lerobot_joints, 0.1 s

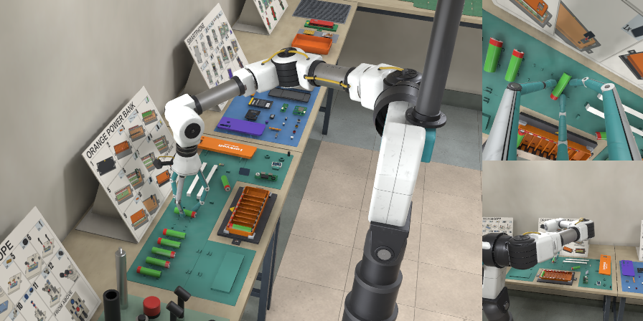R joints 80 34 -97 77 -96 75 -44, 578 -130 15, 0 0 -100, -3 -100 0, 32, tips 0 -22 199, 20 12 200, -19 11 200. Torso joints 404. Base. Camera 65 1356 1227, 20 -81 -55, -96 -27 6
{"j1.pos": 79.9, "j2.pos": 34.1, "j3.pos": -97.2, "j4.pos": 77.1, "j5.pos": -96.2, "j6.pos": 75.0, "j7.pos": -43.9, "grip.pos": 18, "thumb_x.pos": 0.0, "thumb_y.pos": -21.6, "thumb_z.pos": 199.3, "index_x.pos": 19.8, "index_y.pos": 11.5, "index_z.pos": 199.5, "middle_x.pos": -18.9, "middle_y.pos": 11.0, "middle_z.pos": 199.7, "t1.pos": 404.3, "forward.pos": 0.0, "left.pos": 0.0, "turn_left.pos": 0.0}

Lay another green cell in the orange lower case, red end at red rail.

{"j1.pos": 79.8, "j2.pos": 34.0, "j3.pos": -97.2, "j4.pos": 77.0, "j5.pos": -96.3, "j6.pos": 74.9, "j7.pos": -43.9, "grip.pos": 11, "thumb_x.pos": 0.0, "thumb_y.pos": -18.6, "thumb_z.pos": 198.3, "index_x.pos": 14.8, "index_y.pos": 8.5, "index_z.pos": 197.5, "middle_x.pos": -12.9, "middle_y.pos": 7.0, "middle_z.pos": 197.7, "t1.pos": 404.3, "forward.pos": -0.2, "left.pos": 0.0, "turn_left.pos": 0.0}
